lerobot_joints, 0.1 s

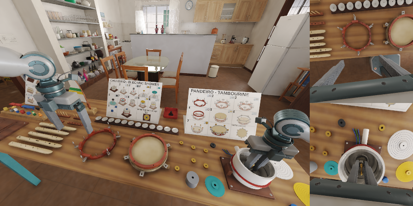R joints 85 70 -85 128 -92 91 -119, 454 -363 82, 0 0 -100, -6 -100 0, 18. L joints -12 124 17 127 118 -72 42, 419 397 237, 0 0 -100, 0 -100 0, 128. Torso joints 638. Base. Camera 142 13 583, 82 13 -55, 15 -99 0
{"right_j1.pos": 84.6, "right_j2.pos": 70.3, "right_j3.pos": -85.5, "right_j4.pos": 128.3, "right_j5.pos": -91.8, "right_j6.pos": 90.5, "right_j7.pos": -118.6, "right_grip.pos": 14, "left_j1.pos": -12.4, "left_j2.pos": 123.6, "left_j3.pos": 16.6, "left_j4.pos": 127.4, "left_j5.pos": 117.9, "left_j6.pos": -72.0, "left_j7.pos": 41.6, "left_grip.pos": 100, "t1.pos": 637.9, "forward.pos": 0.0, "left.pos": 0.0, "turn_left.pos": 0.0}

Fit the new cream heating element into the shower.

{"right_j1.pos": 84.2, "right_j2.pos": 70.4, "right_j3.pos": -86.8, "right_j4.pos": 128.3, "right_j5.pos": -93.1, "right_j6.pos": 89.1, "right_j7.pos": -118.6, "right_grip.pos": 0, "left_j1.pos": -12.6, "left_j2.pos": 123.5, "left_j3.pos": 16.5, "left_j4.pos": 127.5, "left_j5.pos": 117.7, "left_j6.pos": -71.9, "left_j7.pos": 41.7, "left_grip.pos": 100, "t1.pos": 639.3, "forward.pos": -0.1, "left.pos": 0.0, "turn_left.pos": 0.0}
